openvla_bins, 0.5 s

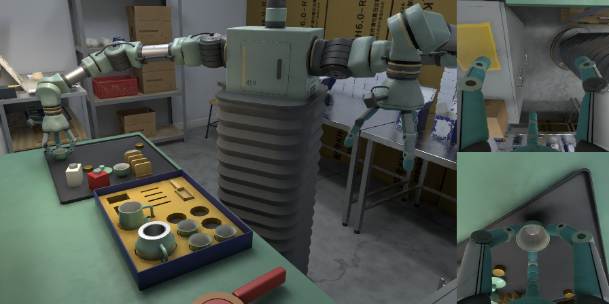R -645 -3 1364, -1 93 38, 48 -33 81, 47, tips 0 -32 146, 28 17 146, -27 15 146. L 341 -9 756, 0 93 38, -88 -18 43, 142, tips 0 82 147, 71 -41 147, -71 -41 147. Base. Camera 1456, 0 -93 -38

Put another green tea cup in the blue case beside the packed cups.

134 88 107 128 128 128 58 128 128 128 128 128 128 128 128 128 128 128 128 128 128 128 255 128 128 128 128 128 128 128 128 128 128 128 128
